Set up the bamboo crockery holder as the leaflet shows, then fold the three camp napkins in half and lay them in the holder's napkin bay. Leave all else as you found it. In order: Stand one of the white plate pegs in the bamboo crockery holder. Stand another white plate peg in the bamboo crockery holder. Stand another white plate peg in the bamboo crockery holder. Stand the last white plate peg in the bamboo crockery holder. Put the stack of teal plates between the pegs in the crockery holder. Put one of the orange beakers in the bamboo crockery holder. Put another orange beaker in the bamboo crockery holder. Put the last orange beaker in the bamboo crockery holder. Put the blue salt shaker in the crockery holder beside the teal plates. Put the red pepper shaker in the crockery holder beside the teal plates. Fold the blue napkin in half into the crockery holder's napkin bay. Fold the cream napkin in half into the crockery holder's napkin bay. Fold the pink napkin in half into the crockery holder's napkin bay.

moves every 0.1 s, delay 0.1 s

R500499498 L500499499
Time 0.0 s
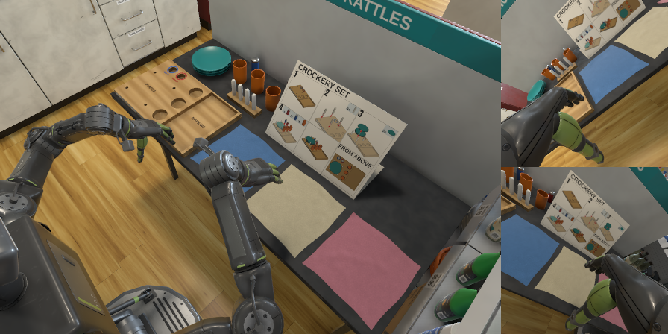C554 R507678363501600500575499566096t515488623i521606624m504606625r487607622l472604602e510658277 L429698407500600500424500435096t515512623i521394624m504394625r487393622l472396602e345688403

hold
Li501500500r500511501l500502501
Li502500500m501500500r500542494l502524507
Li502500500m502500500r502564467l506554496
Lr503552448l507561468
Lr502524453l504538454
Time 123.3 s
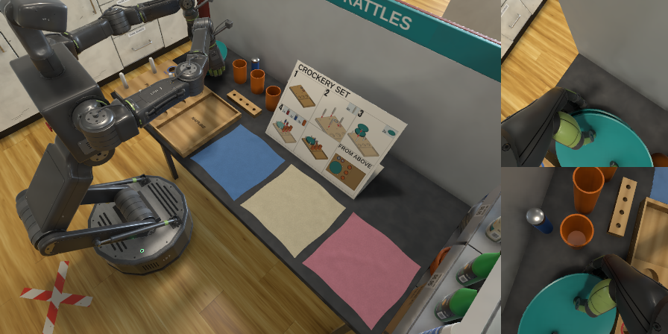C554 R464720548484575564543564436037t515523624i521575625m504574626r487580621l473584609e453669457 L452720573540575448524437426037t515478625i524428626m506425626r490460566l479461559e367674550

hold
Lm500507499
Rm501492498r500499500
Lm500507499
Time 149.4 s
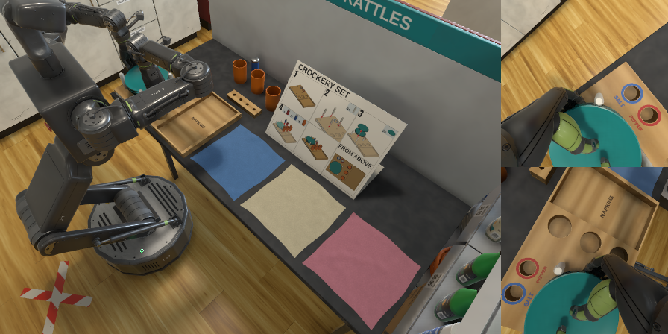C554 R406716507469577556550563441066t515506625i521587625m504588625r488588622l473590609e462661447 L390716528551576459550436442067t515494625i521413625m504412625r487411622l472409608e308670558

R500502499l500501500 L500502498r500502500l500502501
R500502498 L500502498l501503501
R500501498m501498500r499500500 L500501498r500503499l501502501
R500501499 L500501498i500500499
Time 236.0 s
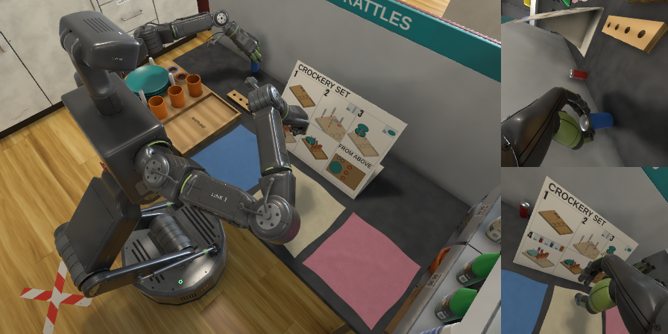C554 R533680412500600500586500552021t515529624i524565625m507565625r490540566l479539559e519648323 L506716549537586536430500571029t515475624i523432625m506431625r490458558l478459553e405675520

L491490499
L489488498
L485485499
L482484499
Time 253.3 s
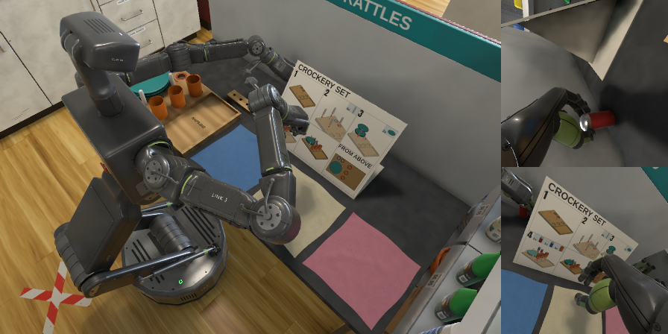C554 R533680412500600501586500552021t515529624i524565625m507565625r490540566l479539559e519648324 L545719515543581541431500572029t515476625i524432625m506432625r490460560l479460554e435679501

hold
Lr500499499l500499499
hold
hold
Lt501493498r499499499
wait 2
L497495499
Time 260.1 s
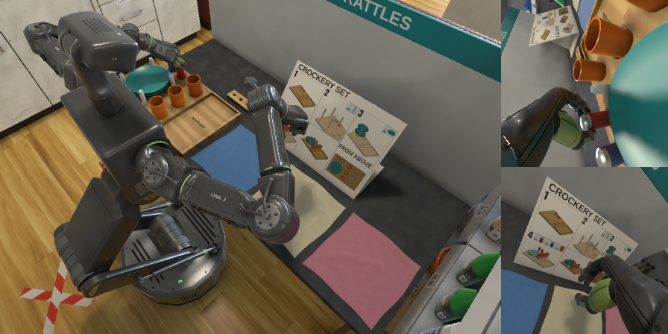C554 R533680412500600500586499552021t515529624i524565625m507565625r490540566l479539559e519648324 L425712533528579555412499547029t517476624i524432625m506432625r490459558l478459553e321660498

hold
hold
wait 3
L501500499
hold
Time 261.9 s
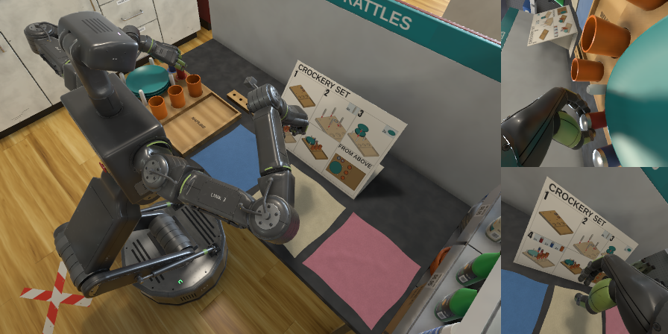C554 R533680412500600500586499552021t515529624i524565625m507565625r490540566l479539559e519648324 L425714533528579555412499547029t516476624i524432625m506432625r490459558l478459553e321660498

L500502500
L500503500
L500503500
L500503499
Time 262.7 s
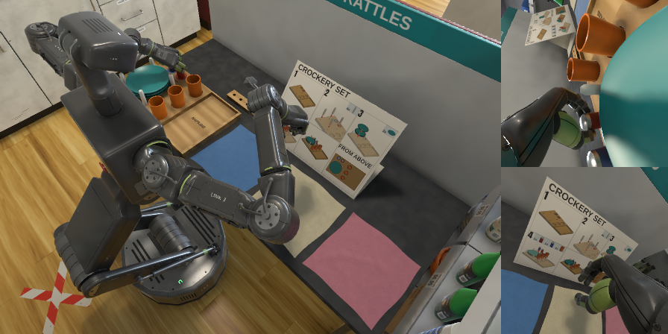C554 R533680412500600500586499552021t515529624i524565625m507565625r490540566l479539559e519648324 L425716533528579555412499547029t516476624i524432625m506432625r490459558l478459553e321660499

L500502500
hold
hold
L500499500
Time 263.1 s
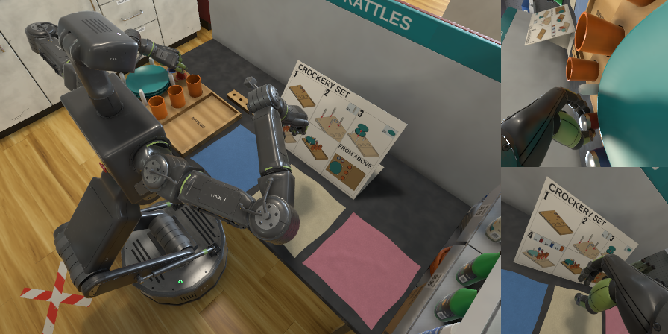C554 R533680412500600501586499552021t515529624i524565625m507565625r490540566l479539559e519648324 L425717533528579555412499547029t515476624i524432625m506432625r490459558l478459553e321660499

hold
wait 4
Lt500497500i500501500m500502500
Lt499500500i500501500m500501500
Lt500502500i500498500m500498500
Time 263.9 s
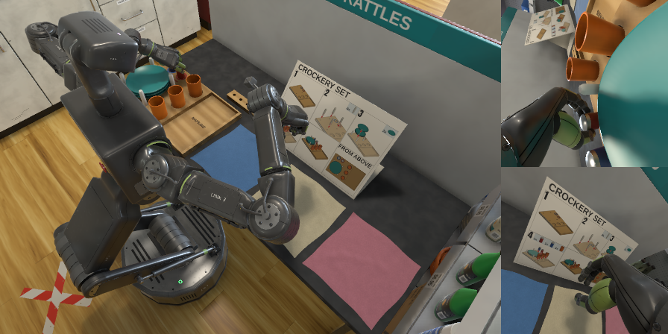C554 R533680412500600501586499552021t515529624i524565625m507565625r490540566l479539559e519648324 L425717533528579555412499547030t515476625i524432625m506432625r490459558l478459553e321660499

Lt500504500i500496500m500495500
Lt500506500i500493500m500492500r500500502l500500502
Lt500504500m500494500r500500503
Lm500497500r500500504l501503503
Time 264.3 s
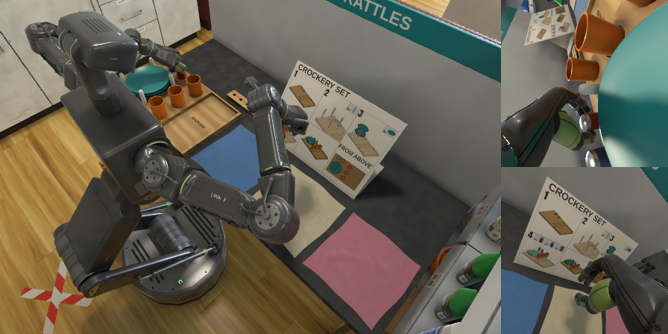C554 R533680412500600500586499552021t515529624i524565625m507565625r490540566l479539559e519648324 L425717533528579555412499547040t515481625i524427625m506426626r490459559l478459554e321660499

Lr500500504l501502503
Ll501501504
Lr500500502
Lr500500502
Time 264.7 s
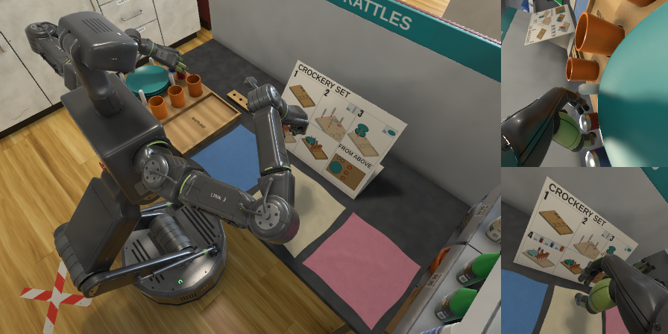C554 R533680412500600500586499552021t515529624i524565625m507565625r490540566l479539559e519648324 L425717533528579555412499547043t515482624i524425625m506424625r490459564l479461558e321660499

Ll500500501
Lr500501501l500500501
L500497500r500501501
L500493500
L501488499
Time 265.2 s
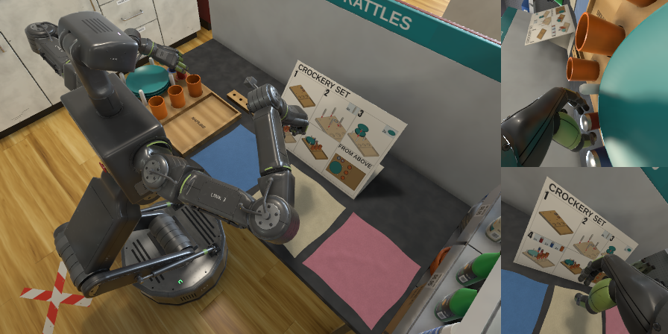C554 R533680412500600500586499552021t515529624i524565625m507565625r490540566l479539559e519648324 L425716533528579555412499547043t515482624i524425625m506424625r490460566l478461560e321660499

L501483499
L500477500
L500472501
L502469497
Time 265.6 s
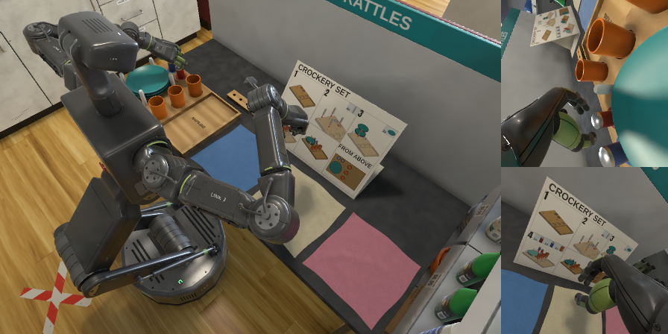C554 R533680412500600500586499552021t515529624i524565625m507565625r490540566l479539559e519648324 L425707533528579555412499547043t515482624i524425625m506424625r490460566l478461560e320660498

L505467491
L509470484499501501500
L512478479496502503500
L514485476493504505500
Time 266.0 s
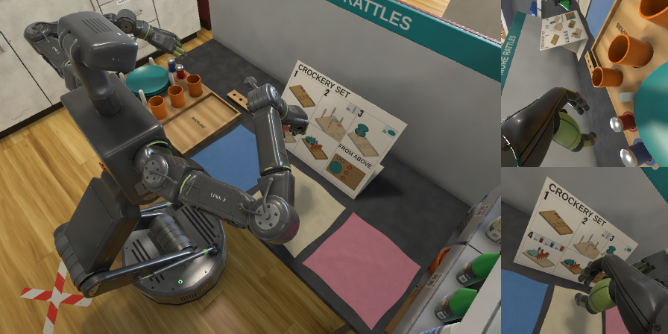C554 R533680412500600501586499552021t515529624i524565625m507565625r490540566l479539559e519648324 L428695527527581553412498548043t515482624i524425625m506424625r490460566l478461560e322661500

L514489475491505507500
L515491474490505507500
L517492472489505507500
L518493468489506508500
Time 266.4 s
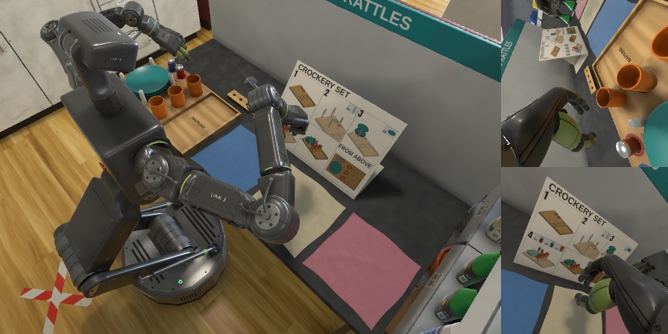C554 R533680412500600500586499552021t515529624i524565625m507565625r490540566l479539559e519648324 L435691515522590538416497554043t515482624i524425625m506424625r490460566l478461560e333665510

L518493466490506508500
L518494466490505507500e537503520
L519494466490505507500
L519494466490505507500
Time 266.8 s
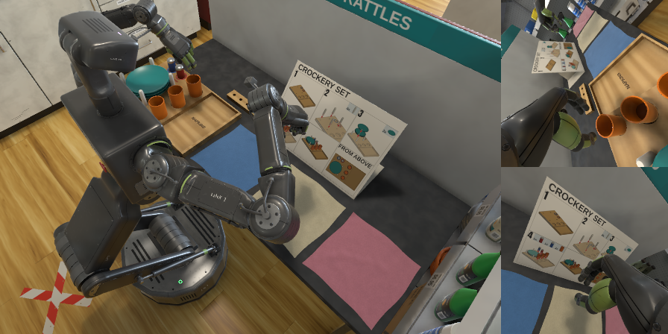C554 R533680412500600500586499552021t515529624i524565625m507565625r490540566l479539559e519648324 L443689500514596523421497562043t515482624i524425625m506424625r490460566l478461560e350667519

L519495465490505507500
L517495467491505507500
L515495471492505506500
L513496475493504505500
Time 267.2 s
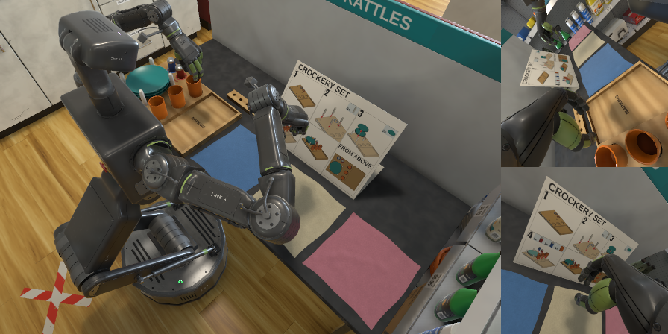C554 R533680412500600500586499551021t515529624i524565625m507565625r490540566l479539559e519648324 L450687486505599509426498568043t515482624i524425625m506424625r490460566l478461560e367668524

L510497480494503504500e522498503
L508497484495502503500
L506497488496501502500
L503498492498501501500
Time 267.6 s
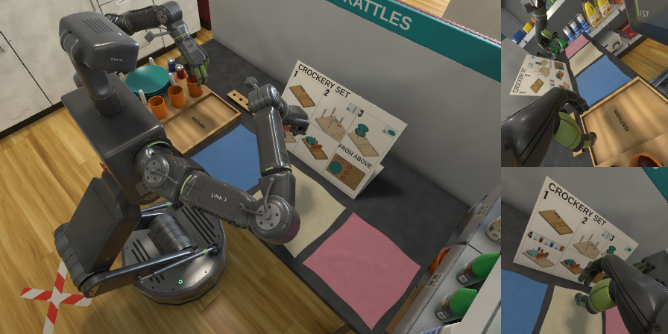C554 R533680412500600500586499552021t515529624i524565625m507565625r490540566l479539559e519648324 L454686479500600501429499570043t515482624i524425625m506424625r490460566l478461560e376667525

hold
hold
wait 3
L498499500
hold
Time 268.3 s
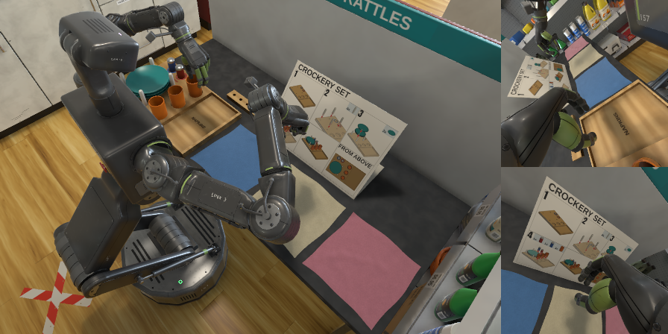C554 R533680412500600500586499552021t515529624i524565625m507565625r490540566l479539559e519648324 L455686478500600500429500571043t515482624i524425625m506424625r490460566l478461560e376667525

hold
hold
B496502500
B486508500
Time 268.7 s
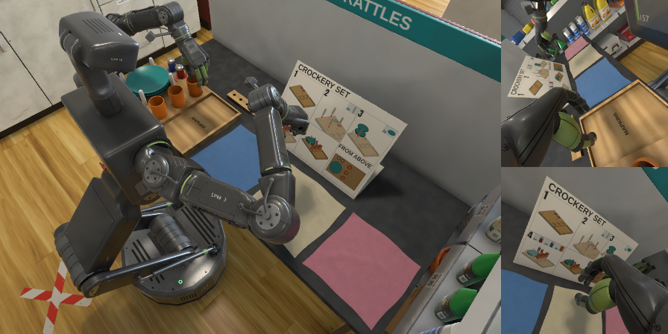C554 R533680412500600500586500552021t515529624i524565625m507565625r490540566l479539559e518648323 L454686478500600500429499571043t515482624i524425625m506424625r490460566l478461560e376667525

B473516501
B461522501
B455525501
B456525501
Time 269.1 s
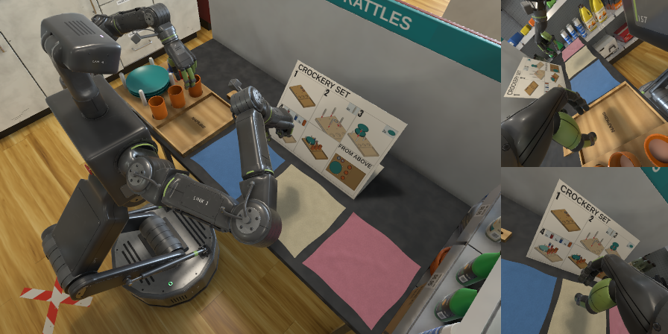C554 R515680408501600501586499552021t515529624i524565625m507565625r490540566l479539559e501648320 L436686474500600501429500570043t515482624i524425625m506424625r490460566l478461560e358667521

B463521501
B475515501
B489506500
hold
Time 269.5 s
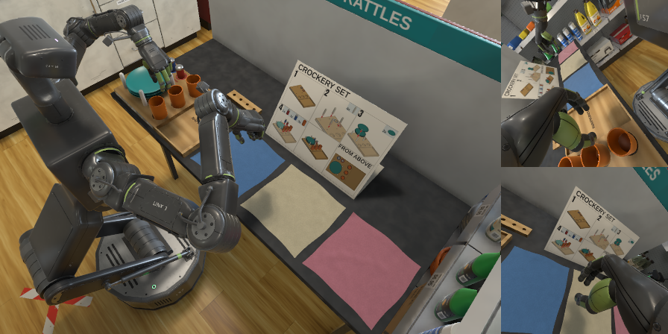C554 R501679406501600501585499552021t515529624i524565625m507565625r490540566l479539559e489648318 L422686472501600501429500570043t515482624i524425625m506424625r490460566l478461560e345667518

hold
hold
hold
hold
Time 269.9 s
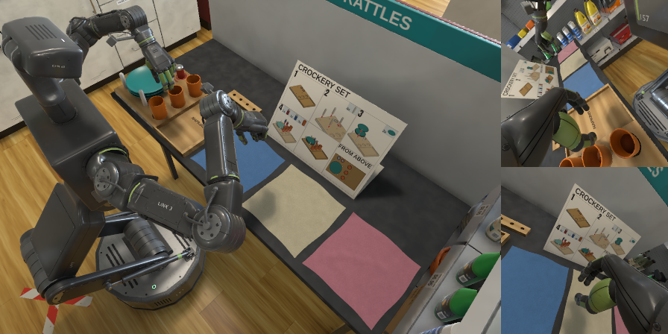C554 R504680406500600500586500552021t515529624i524565625m507565625r490540566l479539559e489648318 L425686472500600500429499570043t515482624i524425625m506424625r490460566l478461560e346667518

hold
hold
hold
hold
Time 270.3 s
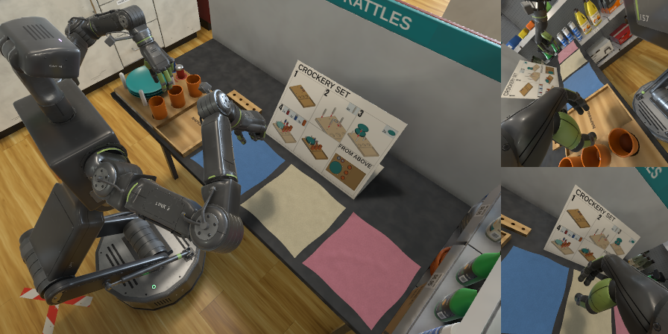C554 R503680406500600501586499552021t515529624i524565625m507565625r490540566l479539559e489648318 L424686472500600500429500570043t515482624i524425625m506424625r490460566l478461560e346667518

hold
R498499500
R495500501502501502500
R492501503503501505500
R489502505505502508500
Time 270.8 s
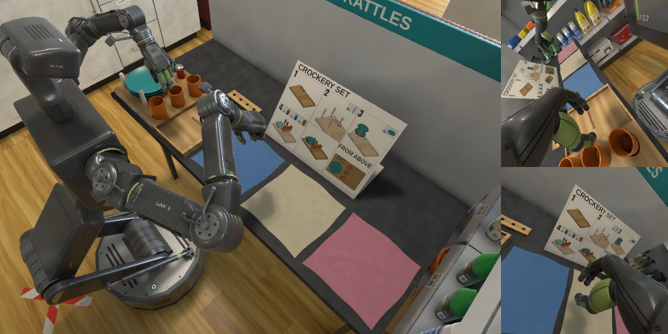C554 R503680406499600501586500551021t515529624i524565625m507565625r490540566l479539559e489648318 L424686472500600500429500570043t515482624i524425625m506424625r490460566l478461560e346667518

R485503507507503510500
R481504508508504513500e498499497
R478503509509505517500e497498496
R474501510510507520500e497499495
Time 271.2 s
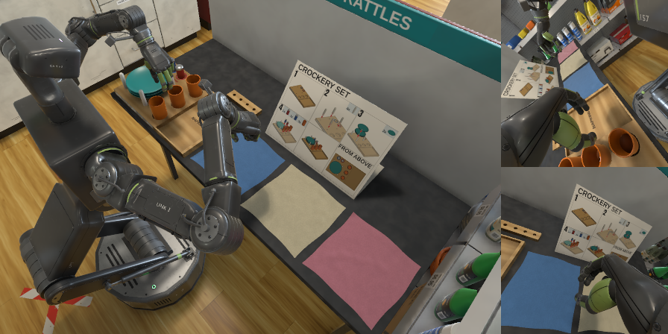C554 R495682410481597512587511548021t515529624i524565625m507565625r490540566l479539559e488648317 L424686472500600500429500570043t515482624i524425625m506424625r490460566l478461560e346667518

R471500512511509523500e498502496
R469497513512510526500e497501495
R467494513512512529500e497502494
R466489513512514533500e497504494
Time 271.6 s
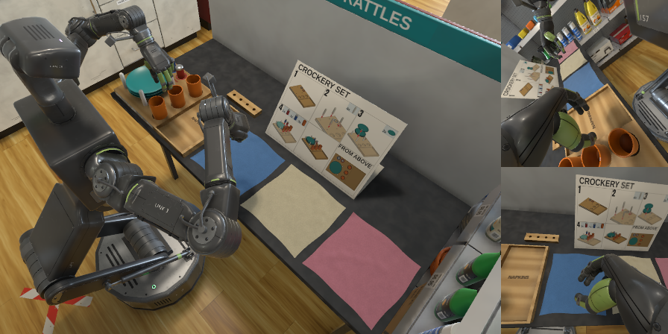C554 R481681416452582532585535539021t515529624i524565625m507565625r490540566l479539559e487649315 L424686472500600500429500570043t515482624i524425625m506424625r490460566l478461560e346667518

R466486514511516537500e497504494
R468481514510518540500e496502494
R471475514508520543500e497503495
R476471513507521547500e496504494
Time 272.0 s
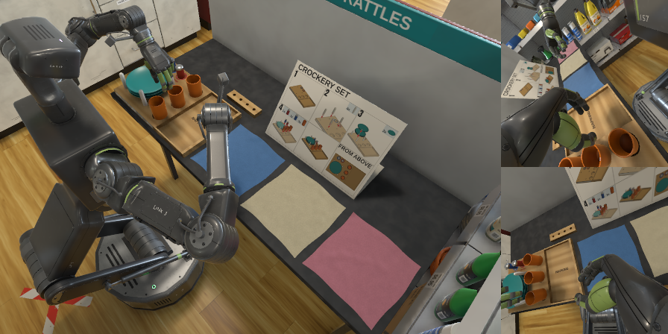C554 R466673423428540557563573528021t515529624i524565625m507565625r490540566l479539559e486650312 L424686472500600500429500570043t515482624i524425625m506424625r490460566l478461560e346667518

R481468512505522550500e496505493
R488465512503522553500e496504493
R497465511501522556500e496504493
R505466510499522559500e497508493
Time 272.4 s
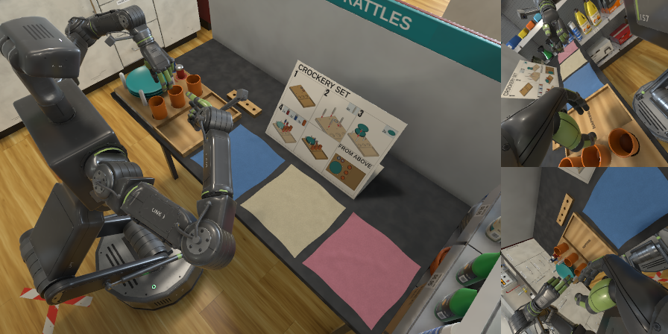C554 R460660428437491578512597521021t515529624i524565625m507565625r490540566l479539559e485651310 L424686472500600500429500570043t515482624i524425625m506424625r490460566l478461560e346667518

R513468508498522561500e496506494
R522471507498521561500e496505494
R530475507499520560500e498505496
R539479507500520558500e500505498
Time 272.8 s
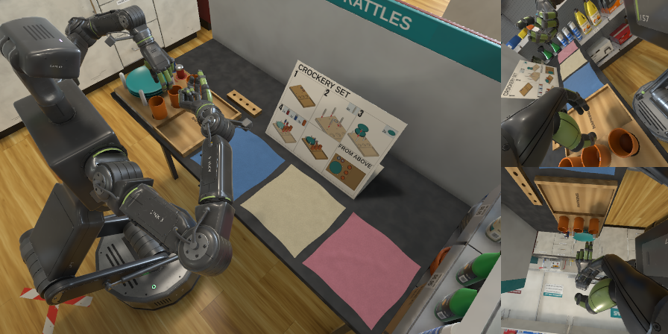C554 R469643433498461592431567527021t515529624i524565625m507565625r490540566l479539559e483654308 L424686472500600500429500570043t515482624i524425625m506424625r490460566l478461560e346667518

R547483506501521554500e501503500
R553488504502523549500e502501503
R558493503502525543500
R561498501500526536500e506496509
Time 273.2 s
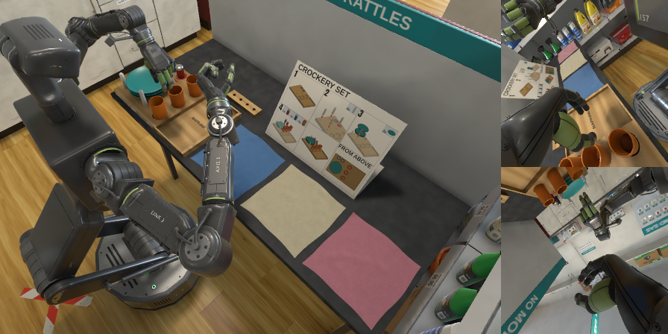C554 R492638436552481583416503554021t515529624i524565625m507565625r490540566l479539559e484653309 L424686472500600500429500570043t515482624i524425625m506424625r490460566l478461560e346667518

R561503500498526531500e508495512
R556509498494525527500e510497515
R549516497491523525500e512499518
R539522496488520524500e513500521
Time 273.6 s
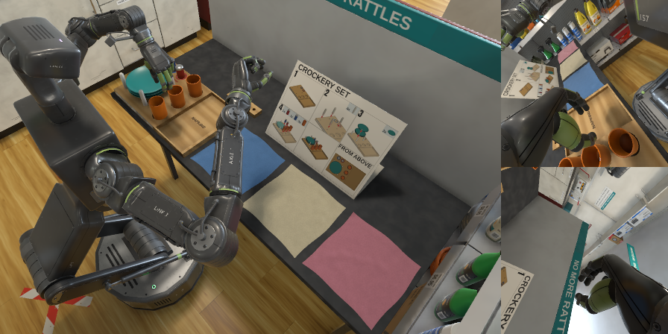C554 R519642436580517558447475581021t515529624i524565625m507565625r490540566l479539559e488652315 L424686472500600500429500570043t515482624i524425625m506424625r490460566l478461560e346667518

R527527495485516524500e513503521
R514531495483511525500e512504520
R502533495483507525500e511504520
R492532495483502525500e510507518
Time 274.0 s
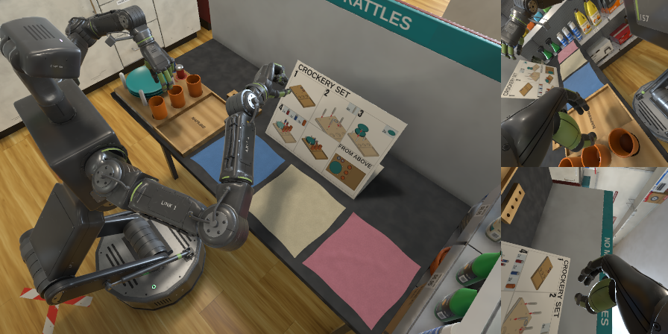C554 R529655433578552535472479594021t515529624i524565625m507565625r490540566l479539559e492653322 L424686472500600500429500570043t515482624i524425625m506424625r490460566l478461560e346667518

R484530494484498525500e509509517
R479527493484495524500e508510515
R475522491485493522500e508511517
R473517490487491521500e506511513
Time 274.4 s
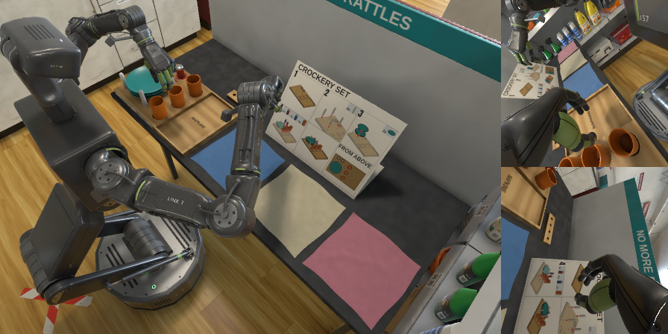C554 R521671430549585517474496596021t515529624i524565625m507565625r490540566l479539559e497658331 L424686472500600500429500570043t515482624i524425625m506424625r490460566l478461560e346667518

R473513489489489520500e505510512
R475508488490488518500e504509510
R477505488492488516500e504508511
R480502489493489514500e503507509
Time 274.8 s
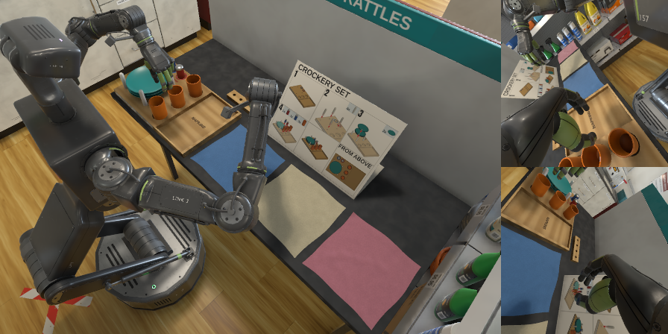C554 R510677424522597507459502591021t515529624i524565625m507565625r490540566l479539559e498662335 L424686472500600500429500570043t515482624i524425625m506424625r490460566l478461560e346667518

R482500490495490512500e503506509
R485499490496491510500e502506506
R488499492497493507500e502505506
R491499494498494505500
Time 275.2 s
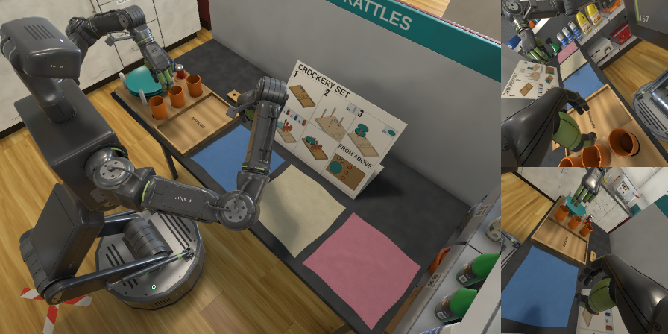C554 R502678420505600502445501584021t515529624i524565625m507565625r490540566l479539559e499664337 L424686472500600500429500570043t515482624i524425625m506424625r490460566l478461560e346667518

R494498495499496504500
R497498497499498502500
hold
hold
